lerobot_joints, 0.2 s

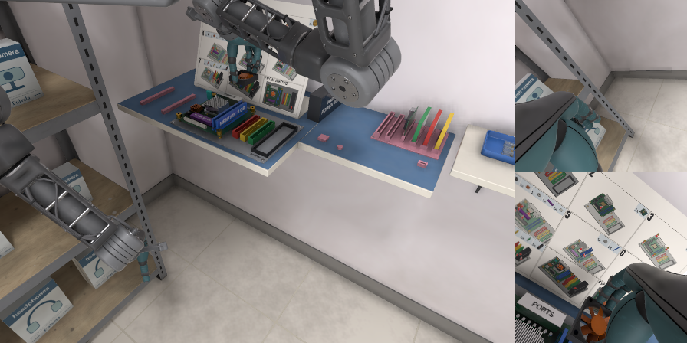R joints 18 24 -53 113 -7 -99 80, 443 -105 1019, -1 0 -100, 87 -49 -1, 51, tips 15 14 125, 24 80 125, 6 80 125, -10 42 56. L joints -9 7 -83 44 -48 -63 145, 75 111 632, -1 0 -100, -88 -48 1, 96, tips 15 12 123, 21 -106 124, 4 -106 125, -13 -107 122. Torso joints 577. Camera -371 -267 1364, 76 11 -64, 15 -99 0
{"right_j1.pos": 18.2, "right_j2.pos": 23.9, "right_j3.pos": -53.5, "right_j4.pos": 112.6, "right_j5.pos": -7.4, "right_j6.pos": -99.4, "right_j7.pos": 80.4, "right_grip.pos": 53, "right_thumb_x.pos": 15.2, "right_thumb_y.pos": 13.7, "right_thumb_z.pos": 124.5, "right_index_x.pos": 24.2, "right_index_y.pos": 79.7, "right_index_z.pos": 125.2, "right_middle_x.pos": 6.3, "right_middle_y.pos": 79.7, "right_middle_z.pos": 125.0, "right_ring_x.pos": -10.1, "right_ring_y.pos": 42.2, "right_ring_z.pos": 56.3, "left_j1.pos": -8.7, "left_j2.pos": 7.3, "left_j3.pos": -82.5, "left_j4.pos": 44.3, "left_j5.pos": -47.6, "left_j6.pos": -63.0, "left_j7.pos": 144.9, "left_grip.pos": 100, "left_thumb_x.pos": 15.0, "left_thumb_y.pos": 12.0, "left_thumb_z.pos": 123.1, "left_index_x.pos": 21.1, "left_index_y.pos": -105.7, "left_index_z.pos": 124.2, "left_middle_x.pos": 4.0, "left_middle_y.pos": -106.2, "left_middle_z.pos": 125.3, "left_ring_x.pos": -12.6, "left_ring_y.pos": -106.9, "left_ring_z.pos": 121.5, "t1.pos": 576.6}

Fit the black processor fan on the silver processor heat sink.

{"right_j1.pos": 19.0, "right_j2.pos": 17.0, "right_j3.pos": -58.2, "right_j4.pos": 103.7, "right_j5.pos": -11.2, "right_j6.pos": -96.1, "right_j7.pos": 82.5, "right_grip.pos": 38, "right_thumb_x.pos": 21.8, "right_thumb_y.pos": 70.3, "right_thumb_z.pos": 99.2, "right_index_x.pos": 21.1, "right_index_y.pos": 48.1, "right_index_z.pos": 116.3, "right_middle_x.pos": 4.9, "right_middle_y.pos": 49.2, "right_middle_z.pos": 114.0, "right_ring_x.pos": -10.0, "right_ring_y.pos": 41.4, "right_ring_z.pos": 56.7, "left_j1.pos": -8.8, "left_j2.pos": 7.4, "left_j3.pos": -82.5, "left_j4.pos": 44.5, "left_j5.pos": -47.6, "left_j6.pos": -63.0, "left_j7.pos": 144.8, "left_grip.pos": 100, "left_thumb_x.pos": 15.0, "left_thumb_y.pos": 12.0, "left_thumb_z.pos": 123.1, "left_index_x.pos": 21.1, "left_index_y.pos": -105.6, "left_index_z.pos": 124.2, "left_middle_x.pos": 4.0, "left_middle_y.pos": -106.2, "left_middle_z.pos": 125.3, "left_ring_x.pos": -12.6, "left_ring_y.pos": -106.9, "left_ring_z.pos": 121.5, "t1.pos": 576.4}
